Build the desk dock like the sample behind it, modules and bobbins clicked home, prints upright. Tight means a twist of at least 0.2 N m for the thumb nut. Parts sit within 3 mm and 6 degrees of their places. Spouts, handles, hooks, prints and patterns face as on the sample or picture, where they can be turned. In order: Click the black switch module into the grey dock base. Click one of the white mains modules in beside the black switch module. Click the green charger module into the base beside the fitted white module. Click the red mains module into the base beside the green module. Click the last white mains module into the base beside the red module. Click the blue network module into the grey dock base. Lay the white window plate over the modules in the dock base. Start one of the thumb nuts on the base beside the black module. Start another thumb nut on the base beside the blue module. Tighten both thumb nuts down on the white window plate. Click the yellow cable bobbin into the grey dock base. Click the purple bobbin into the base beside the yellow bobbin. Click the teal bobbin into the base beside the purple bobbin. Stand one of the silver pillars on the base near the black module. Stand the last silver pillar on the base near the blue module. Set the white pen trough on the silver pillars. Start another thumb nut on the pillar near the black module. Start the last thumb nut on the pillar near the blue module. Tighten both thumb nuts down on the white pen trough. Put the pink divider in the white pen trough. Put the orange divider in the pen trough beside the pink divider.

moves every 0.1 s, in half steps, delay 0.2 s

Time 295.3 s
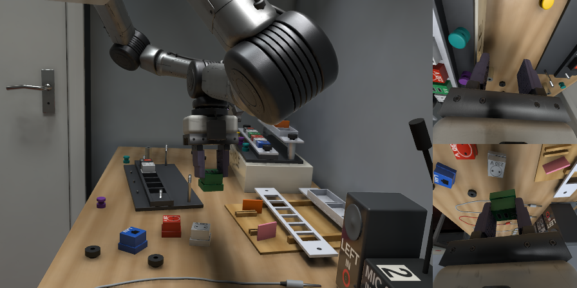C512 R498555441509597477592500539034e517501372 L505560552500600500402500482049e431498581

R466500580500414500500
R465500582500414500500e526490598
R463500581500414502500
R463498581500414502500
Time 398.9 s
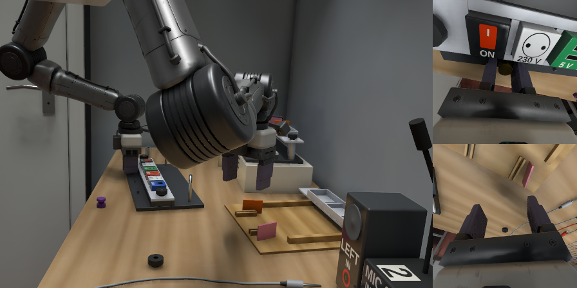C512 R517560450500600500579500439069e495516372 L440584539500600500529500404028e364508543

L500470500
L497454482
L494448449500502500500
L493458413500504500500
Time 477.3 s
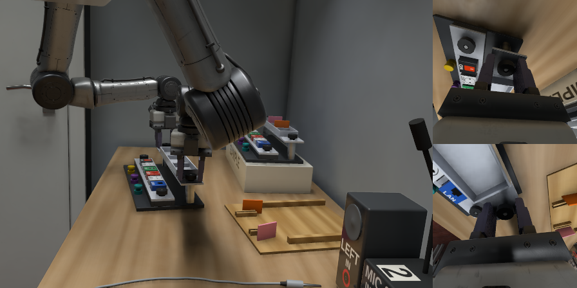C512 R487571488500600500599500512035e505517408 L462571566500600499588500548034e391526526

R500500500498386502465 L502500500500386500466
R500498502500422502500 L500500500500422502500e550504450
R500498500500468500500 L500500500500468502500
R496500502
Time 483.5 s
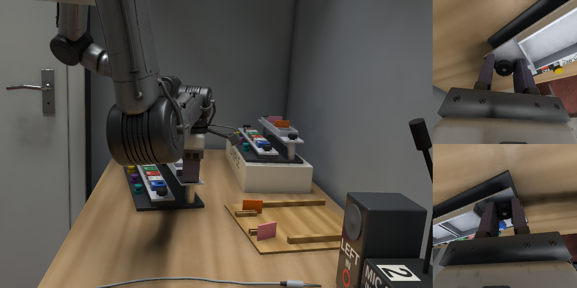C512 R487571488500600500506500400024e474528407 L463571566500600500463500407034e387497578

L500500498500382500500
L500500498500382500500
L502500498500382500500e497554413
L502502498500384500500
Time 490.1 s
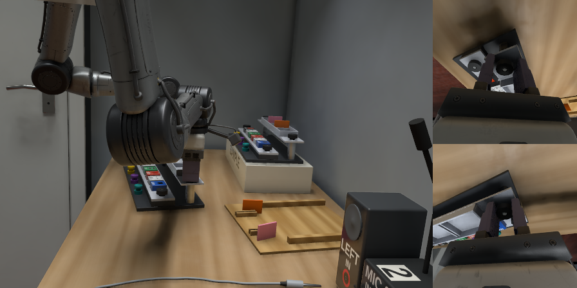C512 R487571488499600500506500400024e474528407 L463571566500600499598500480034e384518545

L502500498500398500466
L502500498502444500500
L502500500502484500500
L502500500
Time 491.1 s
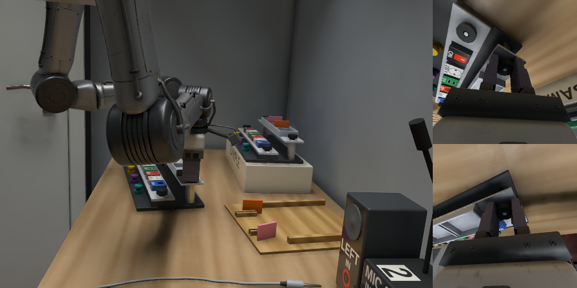C512 R487571488499600500506500400024e474528407 L463571566500600500575500566024e393526523

L500500498500622500500
L502500498500622500500e464456605
L502500498500624500500
L502500498500624500500
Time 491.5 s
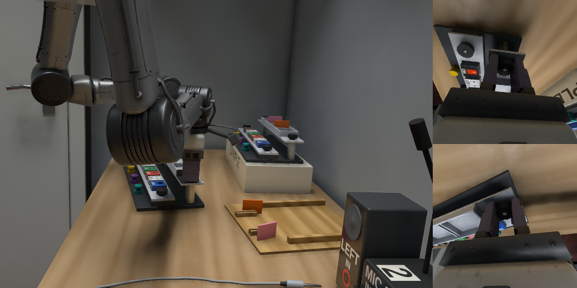C512 R487571488499600500506500400024e474528407 L463571566500600500599500515024e387522536

L502500498500624500500
L502500498500624500500
L502500498500624500500
L502500496500620500500
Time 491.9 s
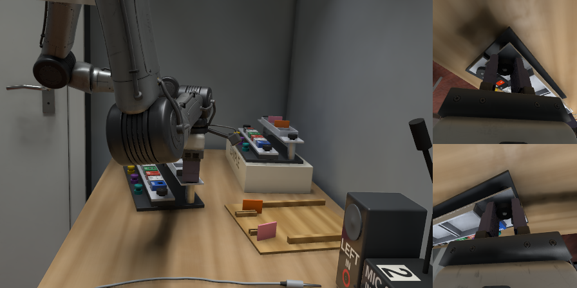C512 R487571488500600500506500400024e474528407 L463571566500600500581500441024e383512557

R502500498500500500500 L502500498500500500500
hold
hold
hold
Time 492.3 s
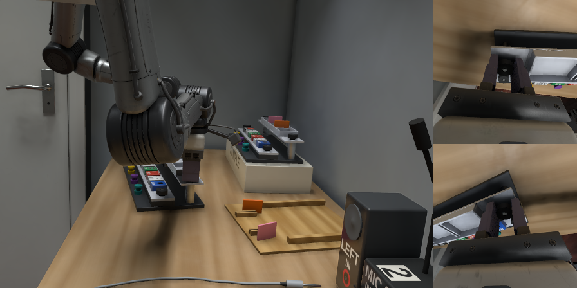C512 R487571488500600500506500400024e474528407 L463571566500600500526500403025e384504568

hold
L502500498500498500500
L502500496500508500500
L502500496500520500500
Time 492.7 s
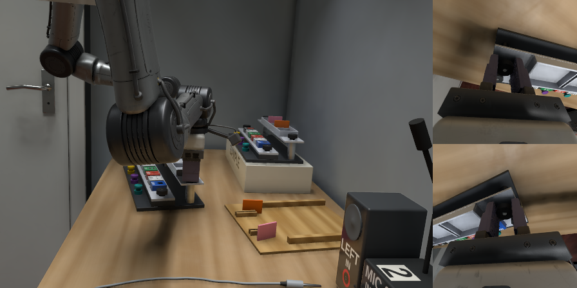C512 R487571488499600500506500400024e474528407 L463571566500600500536500407024e383505566

R502500496 L502500496498520500500
hold
hold
R502500498
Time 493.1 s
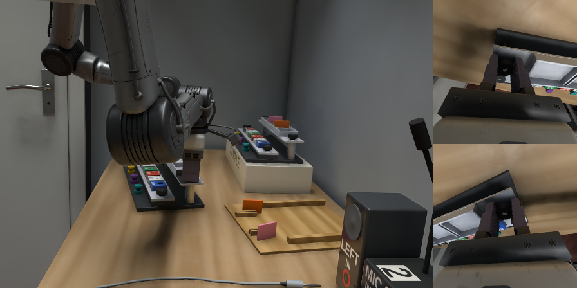C512 R487571488499600500506500400024e474528407 L463571566500600500529500404024e384505568

hold
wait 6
R502500498500500500510 L502500496500504498510
hold
hold
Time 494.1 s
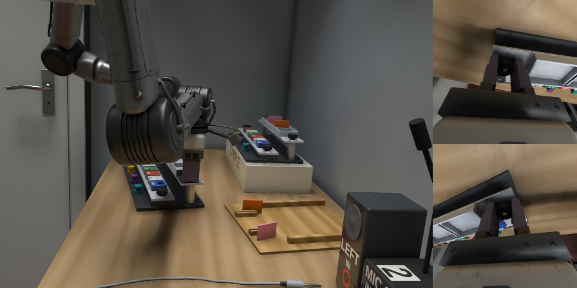C512 R487571488499600500506500400024e474528407 L463571566500600500528500404024e384504568

hold
L502500496500502500500
hold
hold
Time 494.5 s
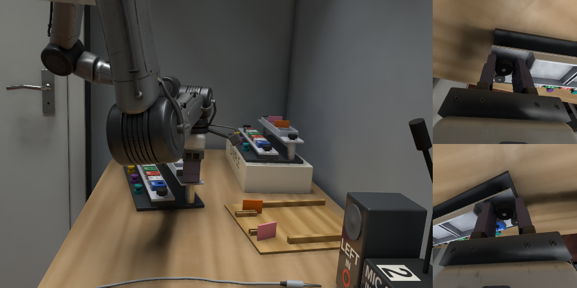C512 R487571487499600500506500400034e474528407 L463571565500600500527500404034e384504568

R498486500 L500486500
R498466498 L500466498
R488454477 L514452477
R468452443500502500500 L535454441
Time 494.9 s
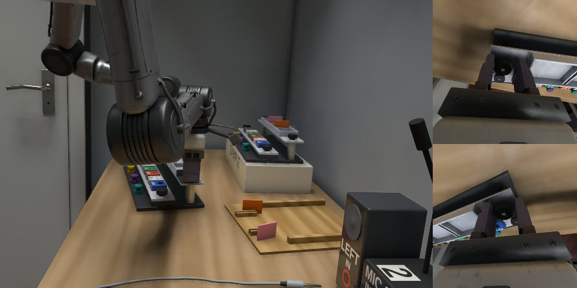C512 R487570487499600500506500400034e474528407 L463570565500600500526500404034e384504568

R451466412498504500500 L551470408
R442484397498504500500 L559488394500500500484
R440494399500504500500e464492397 L560498394
R442498401e468484397 L560502394
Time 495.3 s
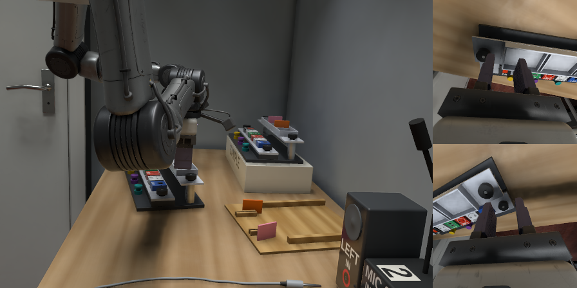C512 R481561477500600500505500400034e470529397 L469561554500600500526500404034e388508566

R452502418498502500500e471482415 L561504392
R465502441e477482440 L560504394
R480500468e489490465 L560502396500512500500
L562502397500528500500
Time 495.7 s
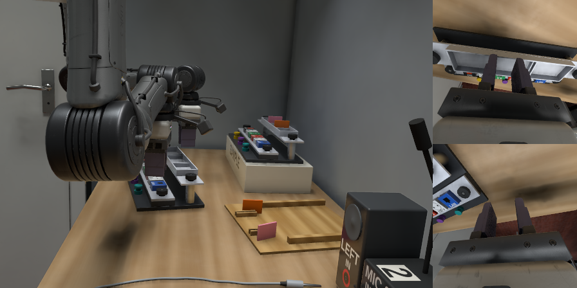C512 R469560457500600500503500400034e463526376 L482561531500600500527500404023e403520553

L556502404498548500500
L546502419498568500500
L540502431500580500500
L537502437500584500500
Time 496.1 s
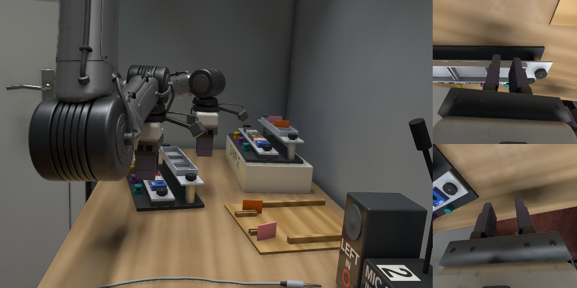C512 R467560453500600500502500400034e461525372 L495562509500600500507500400018e420525542

L537502437498584500500
L537502439498584500500
L535502439500584500500
L535502437500582500500
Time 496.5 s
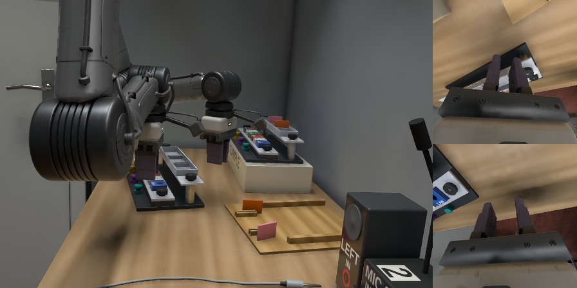C512 R467560453500600500502500400034e461525372 L503562495500600500449500414018e436523542

L535500437500582500500
L535500439498584500500
L537502439498584500500
L537502437498582500500
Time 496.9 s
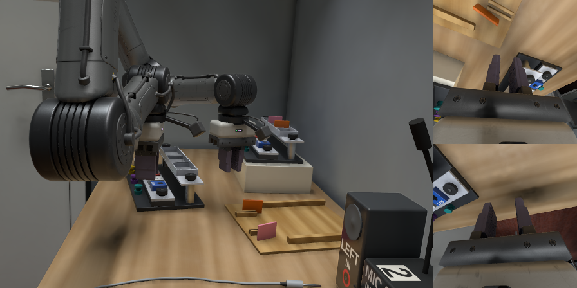C512 R467560453500600500502500400034e461525372 L511563482500600500408500460018e452519539

L535500437500582500500
L535500437500584498500
L537504437500584498500
L537506435500582500500
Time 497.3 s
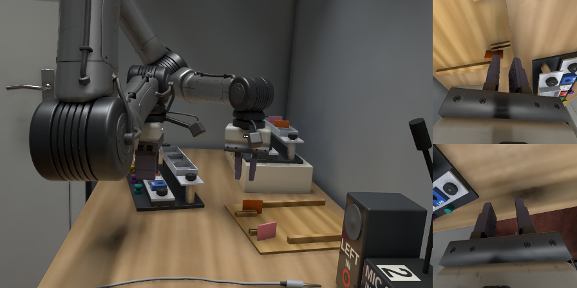C512 R467560453500600500502500400034e461525372 L518563468500600500402500520018e467513532

L540516431498574500500
L540530429498562500500
L531540442500542500500
L517544465500518500500
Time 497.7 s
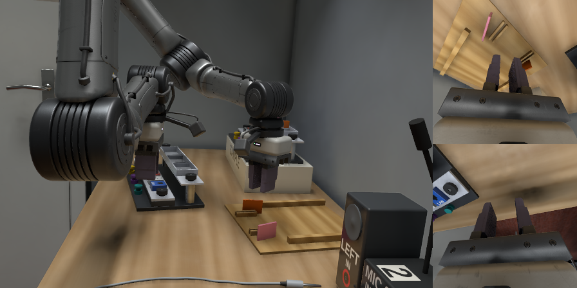C512 R467560453500600500502500400034e461525372 L527565454500600500430500572018e479505519

L507534489
L502516500
hold
L500500500
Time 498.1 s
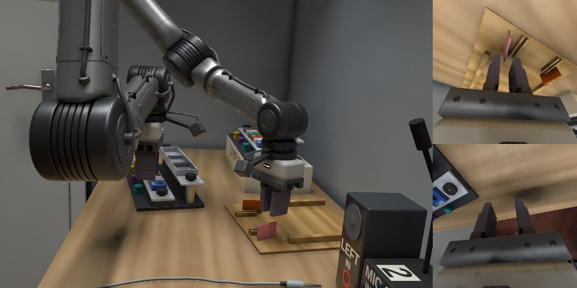C512 R467560453500600500502500400034e461525372 L531574446500600500445500584018e482503506

hold
L492510497500502500500
L484524495500504500500
L483532493
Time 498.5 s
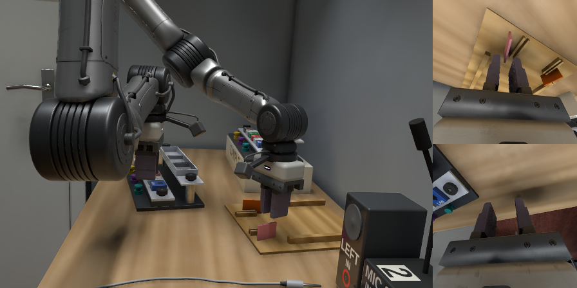C512 R467560453500600500502500400034e461525372 L531574446500600500445500584018e482503506

L490534495500500500482
L498526500
L502512500
hold
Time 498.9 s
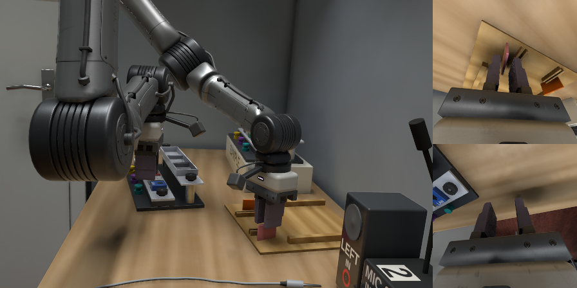C512 R467560453500600500502500400034e461525372 L528580445500600500446500584018e480505504

hold
L500500500
hold
hold
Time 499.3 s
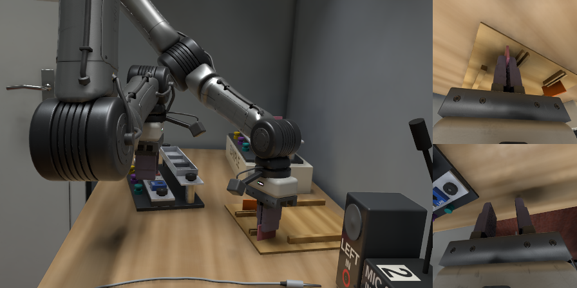C512 R467560453500600500502500400034e461525372 L529582445500600500446500584003e479505502

hold
L500480500
L498454504
L488430521500502500500
L474418544500504500500
L456432571500506500500
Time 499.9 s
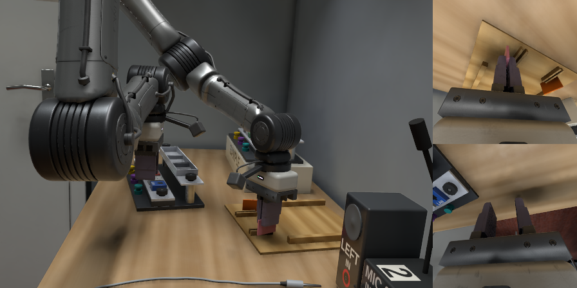C512 R467560453500600500502500400034e461525372 L528577445500600500446500584003e480505506

L445452590500508502500
L438474599502508502500
L436484603502510502500
L436490603500510502500
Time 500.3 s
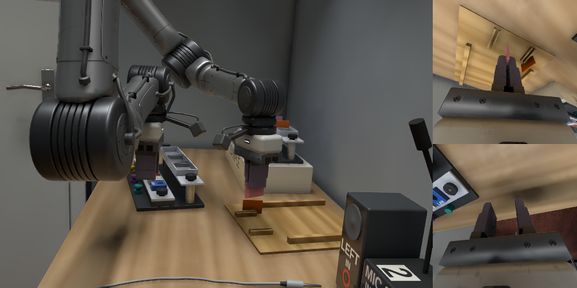C512 R467560453500600500502500400034e461525372 L520563458501600499450501586003e478505528

L436492603500510502500
L434492603500510500500
L434490603500510500500
L436490603500510502500
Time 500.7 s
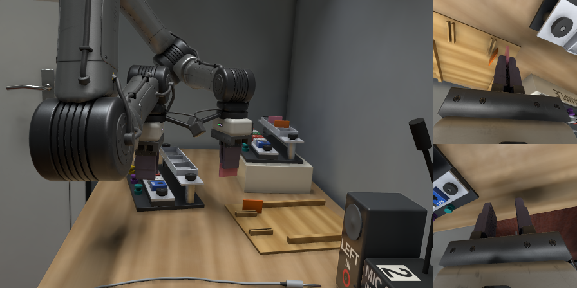C512 R467560453500600500502500400034e461525372 L507560480501600500456501590003e468504551

L438490603502508502500
L438490601502508500500
L438490601500510500500
L438490601500510500500
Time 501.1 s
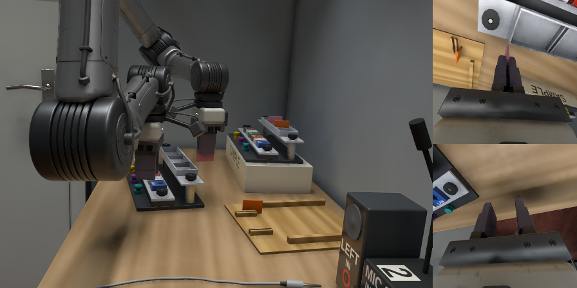C512 R467560453500600500502500400034e461525372 L495558499500600500462501592003e454498573

L438492599500508500500
L442502594
L449514582500502502500
L466528555500502502500
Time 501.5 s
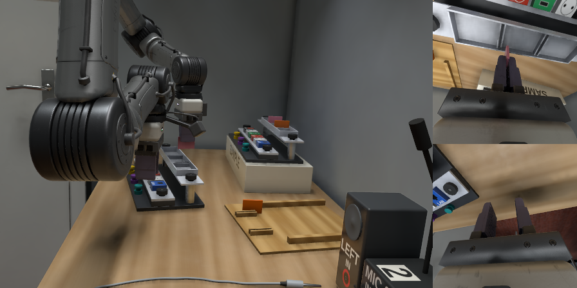C512 R467560453500600500502500400034e461525372 L480555524501600500469500595003e436486589

L480534530
L493522511
hold
hold
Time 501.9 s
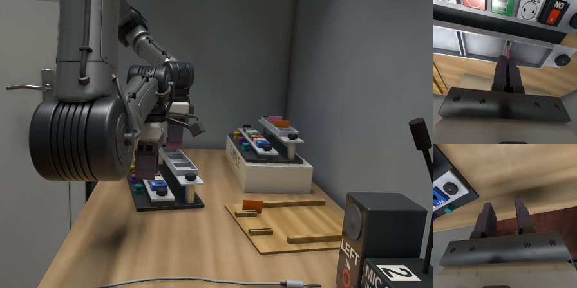C512 R467560453500600500502500400034e461525372 L472560536500600500470500595003e425480595

hold
L500502498
L502504500
L502508500500502500500
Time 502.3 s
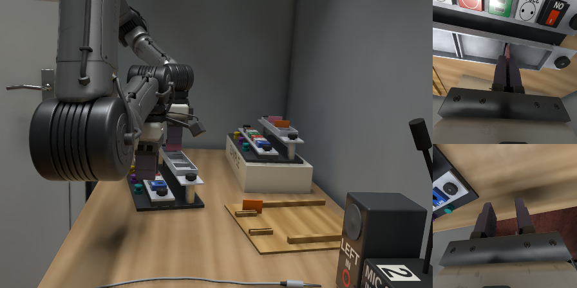C512 R467560453500600500502500400034e461525372 L472561537500600500470500595003e425480595

L502510500
L500512500
L500512500
L500512500
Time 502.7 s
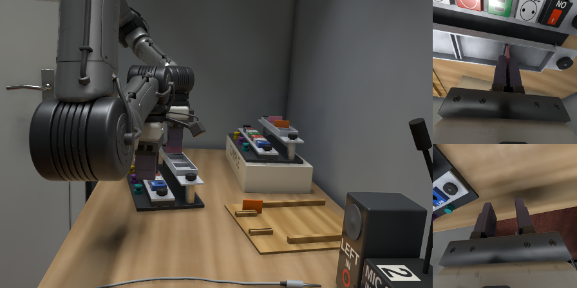C512 R467560453500600500502500400034e461525372 L472563537500600500471500596003e425481594

L500510498
L500510498
L500508500
L500510502
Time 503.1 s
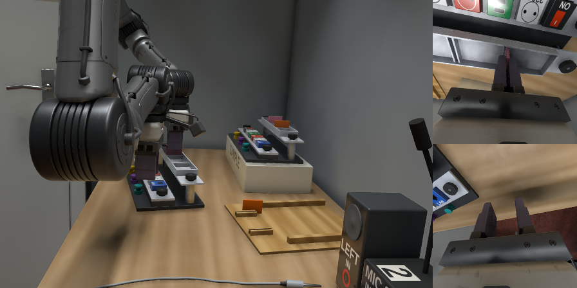C512 R467560453500600500502500400034e461525372 L472565537500600500471500596003e426482594

L500510502
hold
hold
L500500500
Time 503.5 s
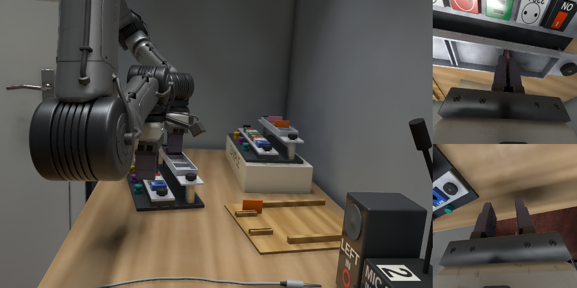C512 R467560453500600500502500400034e461525372 L472567537500600500471500596003e426483593

hold
hold
hold
L500500500500500500510
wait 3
L500496500
L500478498
L507460492
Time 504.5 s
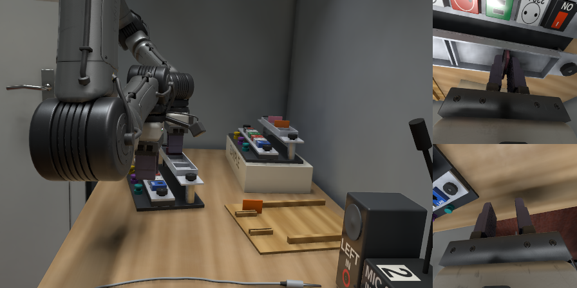C512 R467560453500600500502500400034e461525372 L472567537500600500471500596013e426483593

L531458466500502500500
L557468436500504500500
L577488412500508500500
L582506406500512500505
